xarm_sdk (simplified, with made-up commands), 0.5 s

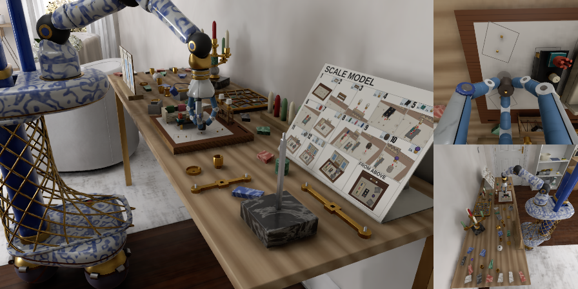R 456 -444 825, 0 0 -100, 52 86 0, 26, tips 0 -20 147, 18 10 146, -20 11 146. Base. Camera 70 -1481 1231, 36 84 -40, 92 -39 0
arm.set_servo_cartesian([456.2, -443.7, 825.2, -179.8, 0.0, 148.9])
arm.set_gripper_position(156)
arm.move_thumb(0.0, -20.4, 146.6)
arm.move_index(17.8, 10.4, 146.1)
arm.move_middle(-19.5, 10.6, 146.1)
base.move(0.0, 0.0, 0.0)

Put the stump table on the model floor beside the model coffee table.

arm.set_servo_cartesian([454.9, -446.0, 819.2, -179.8, -0.1, 148.9])
arm.set_gripper_position(67)
arm.move_thumb(0.0, -18.3, 145.9)
arm.move_index(14.3, 8.9, 144.6)
arm.move_middle(-16.1, 8.6, 144.9)
